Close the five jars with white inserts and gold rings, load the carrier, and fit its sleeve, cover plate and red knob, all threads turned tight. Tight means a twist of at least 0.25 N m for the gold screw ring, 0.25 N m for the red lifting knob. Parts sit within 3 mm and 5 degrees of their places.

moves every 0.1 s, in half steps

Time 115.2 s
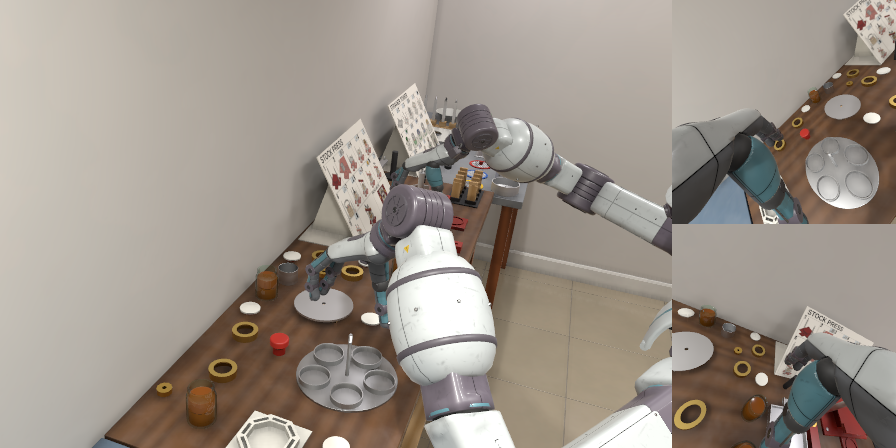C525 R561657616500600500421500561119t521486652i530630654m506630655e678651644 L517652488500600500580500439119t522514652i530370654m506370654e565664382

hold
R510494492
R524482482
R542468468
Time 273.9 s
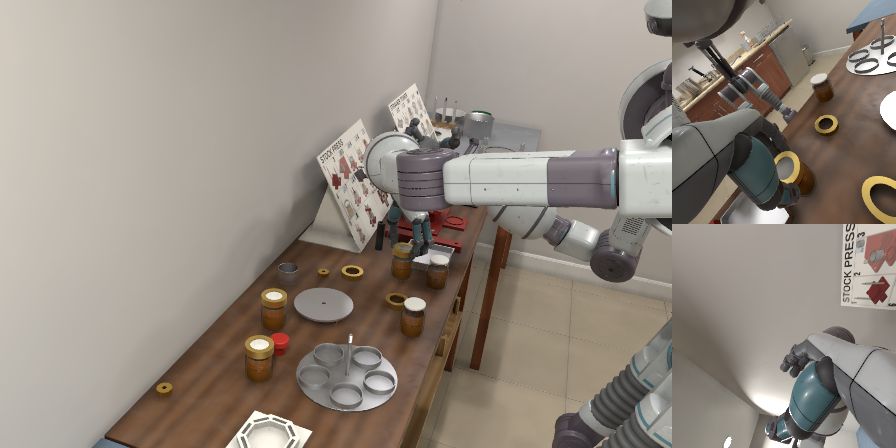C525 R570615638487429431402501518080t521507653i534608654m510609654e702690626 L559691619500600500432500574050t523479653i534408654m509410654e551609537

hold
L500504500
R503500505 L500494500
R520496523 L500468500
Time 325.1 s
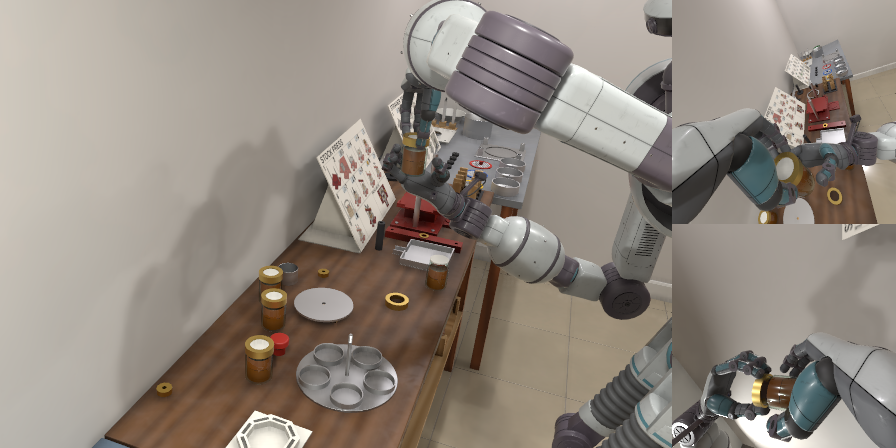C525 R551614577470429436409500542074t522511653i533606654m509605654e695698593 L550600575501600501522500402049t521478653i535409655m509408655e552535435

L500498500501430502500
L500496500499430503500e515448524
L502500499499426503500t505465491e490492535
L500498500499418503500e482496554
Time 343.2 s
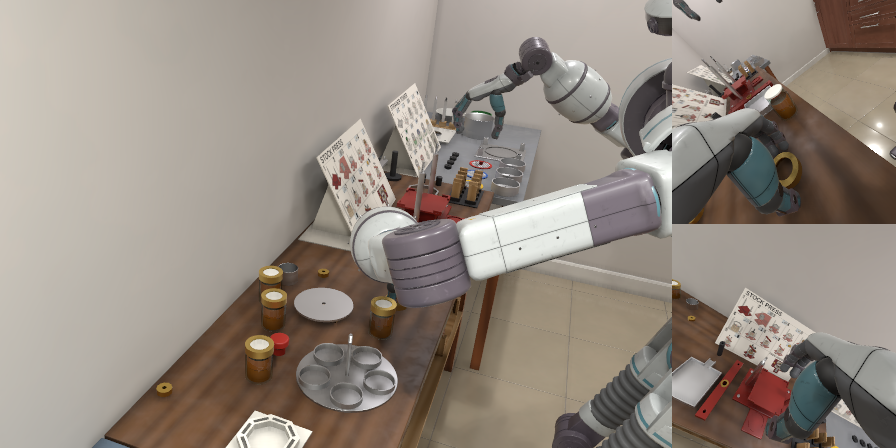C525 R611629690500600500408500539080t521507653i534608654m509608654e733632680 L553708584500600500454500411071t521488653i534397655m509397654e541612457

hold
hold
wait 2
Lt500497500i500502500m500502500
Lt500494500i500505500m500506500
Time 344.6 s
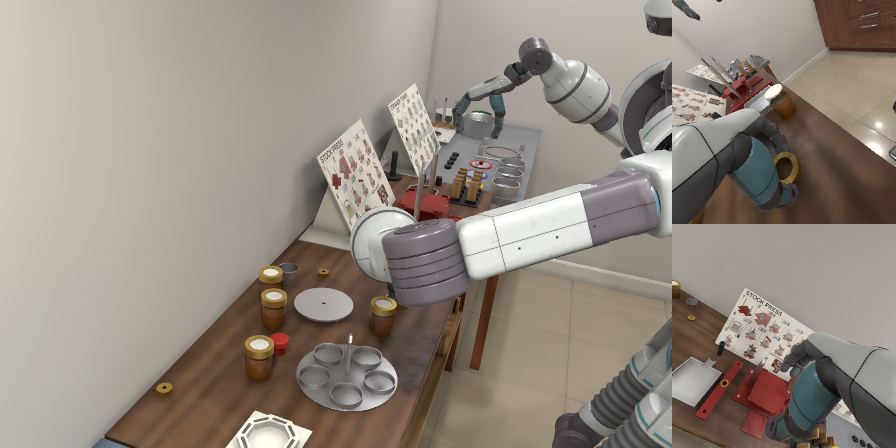C525 R611629690500600500408500539080t521507653i534608654m509608654e733632680 L553708584500600500454500411050t522478653i534408654m509407654e541612457

L500492500t502474495i499513498m500513497
L503466501500498500500i498514498
L508436510500494500500
L523410526500486500500e486446503
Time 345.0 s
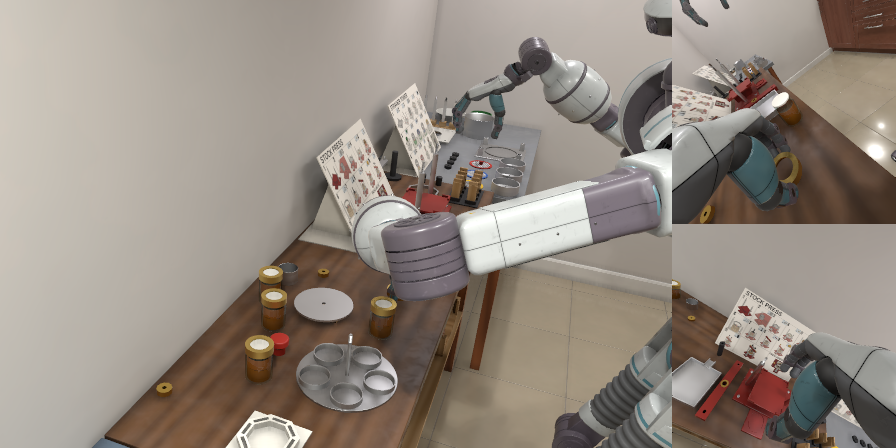C525 R610628690500600500408500539080t521507653i534608654m509608654e733632680 L554699585500600500457500410050t522478653i534408655m509407654e540609456

L547402543500476500500e485450515
L563408561500466500500e496498521
L573422569500458500500e504544532
L577434574500454500500e502548554
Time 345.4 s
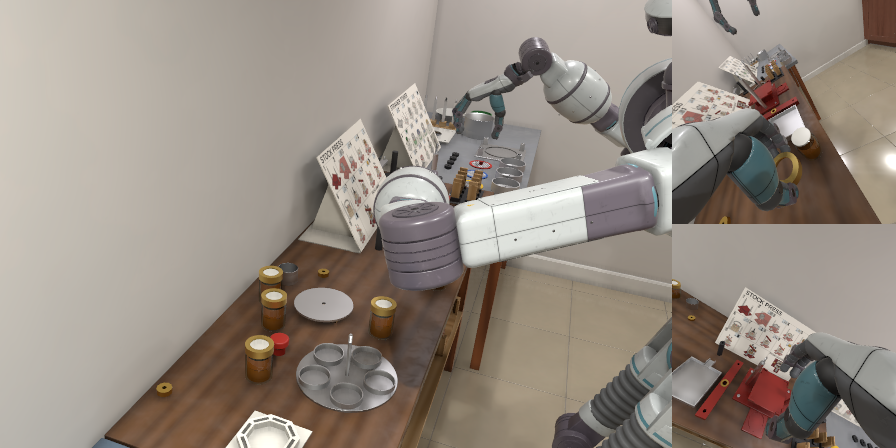C525 R611629690500600500408500539080t521507653i534608654m509608654e733632680 L565682595500600499477499403050t522478653i534408655m509407654e539607461

L576440575500454500500
L558462559502464499500
L539488538502478499500
L519502517501488502500
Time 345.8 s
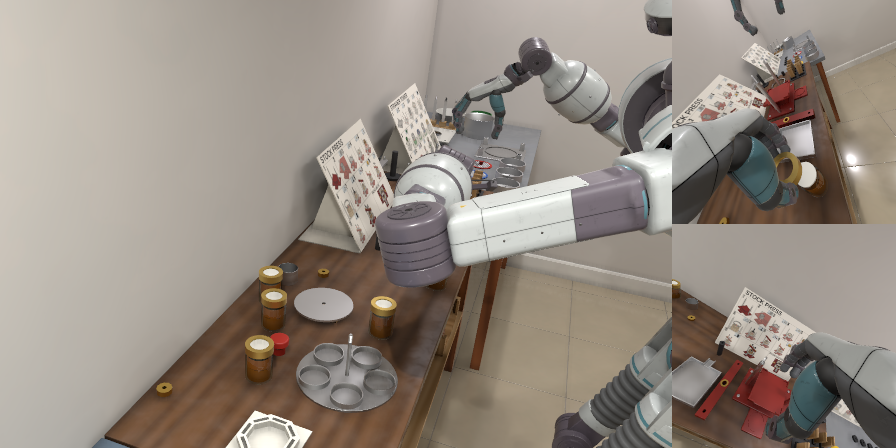C525 R611629690500600500408500539080t521507653i534608654m509608654e733632680 L578674608500600500503500400050t522478653i534408655m509407654e539613473

L509502509
hold
hold
hold
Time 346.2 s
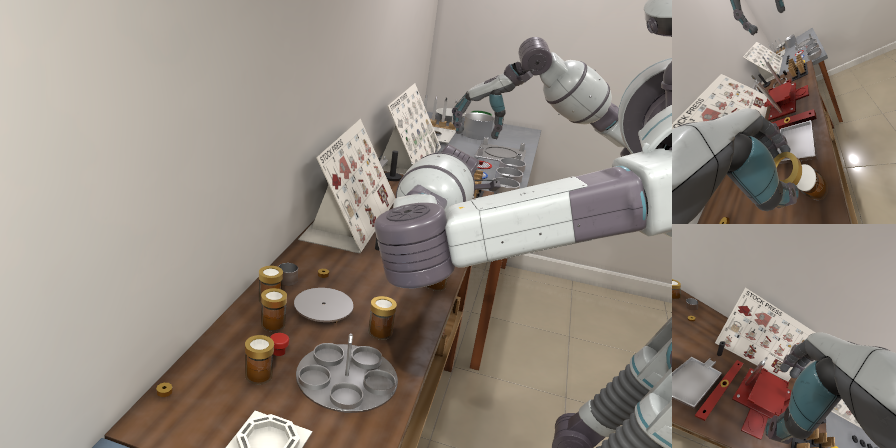C525 R610629690500600500408500539080t521507653i534608654m509608654e733632680 L578674609500600500504500400050t522478653i534408655m509407654e539614475

hold
hold
hold
L509518500501500497500
L514538501
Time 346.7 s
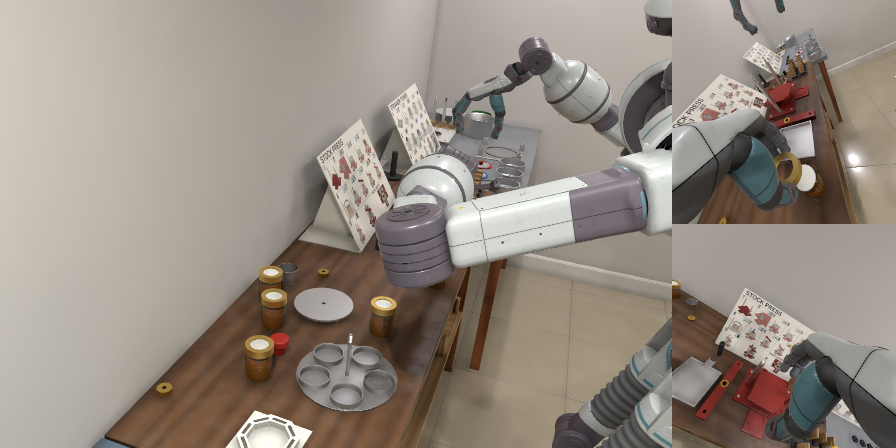C525 R611628690500600500408500539080t521507653i534608654m509608654e733632680 L579675609500600500504500400050t522478653i534408655m509407654e539615475

L514558501501500497500
L507564501e512532500
L504560500499500498500
L502544499
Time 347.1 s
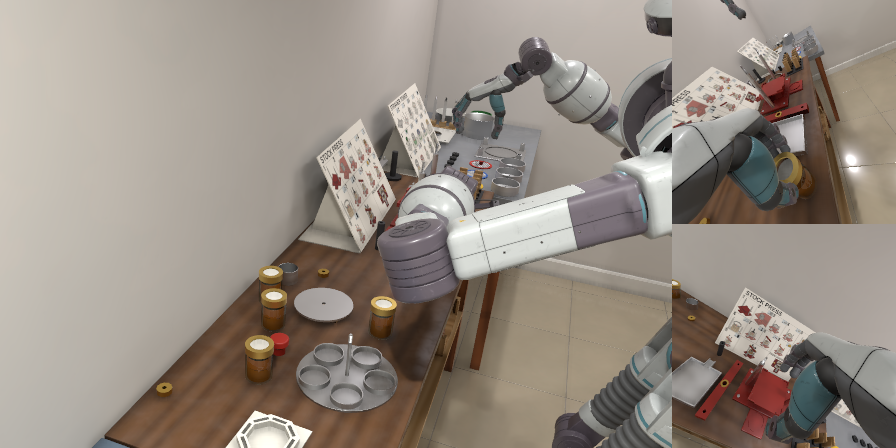C525 R611629690500600500408500539080t521507653i534608654m509608654e733632680 L581687609502600500504500400050t522478653i534408655m509407654e542622475

L502522499
hold
hold
hold
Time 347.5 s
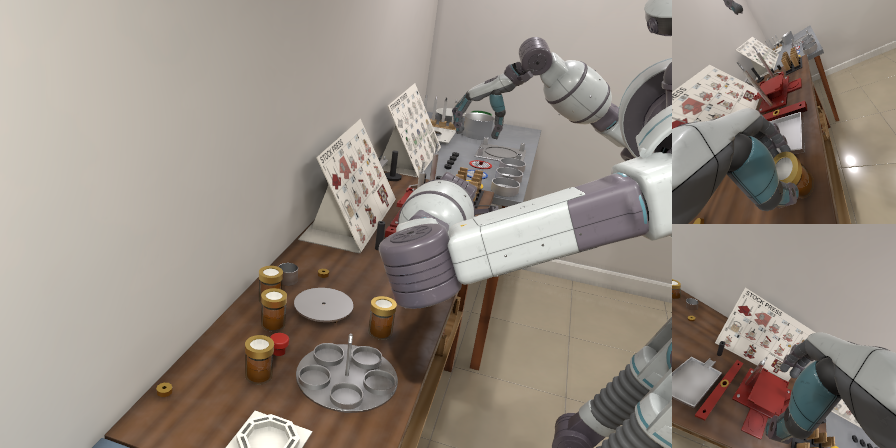C525 R611629690500600500408500539080t521507653i534608654m509608654e733632680 L581690609502600501504501400049t522478653i534409655m509408654e542623475

L499506498
L499508498498504501500
L500508500498528501500
L502508499497554499500
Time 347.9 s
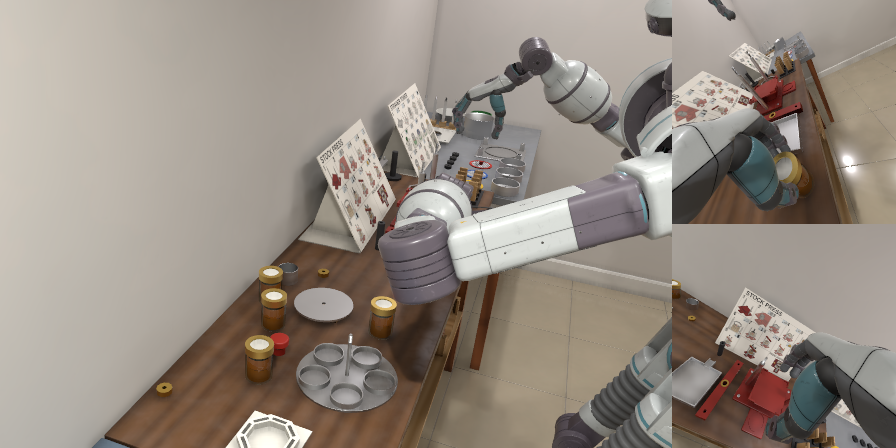C525 R611628690500600500408500539080t521507653i534608654m509608654e733632680 L582690609501600501491501400049t522478653i534409655m509408654e542622475

L501508502497566499500e475426532
L501506502497566499500e476424543
L501506502497566499500
L498506501497566499500
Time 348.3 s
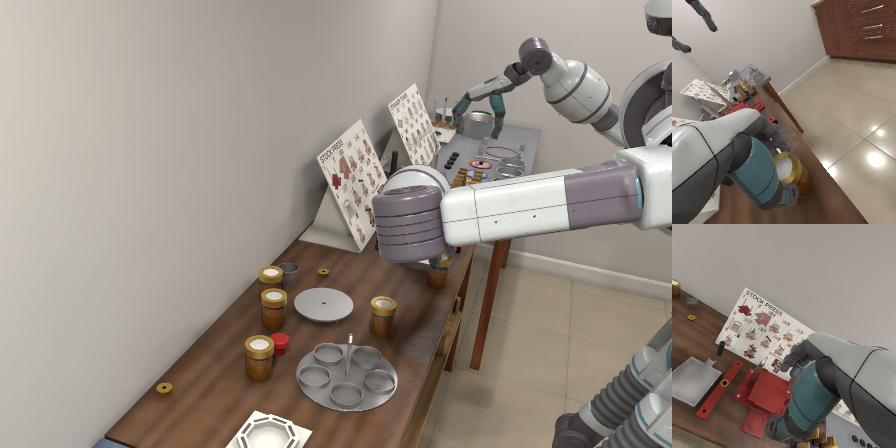C525 R611629690500600500408500539080t521507653i534608654m509608654e733632680 L581690609501600500447500415049t522478653i534409655m509408654e537608482

L501506502499568498500e509526541
L501506502499574498500
L503506501497582499500
L503506501497586499500t500474495i499512498
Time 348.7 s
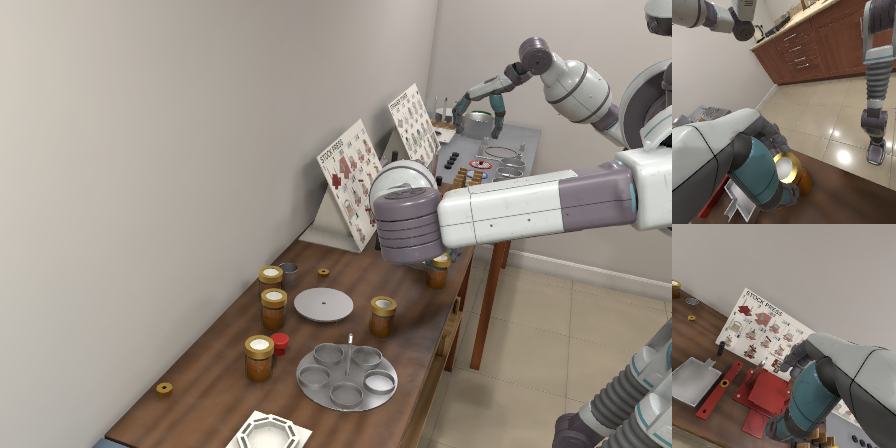C525 R610628690500600500408500539080t521507653i534608654m509608654e733632680 L581690609500600500411500455049t522478653i534409655m509408654e539613491

L503506501497588499500e515506592
L503506501497588499500
L503506501497588502500e519488599
L504506500497588502500
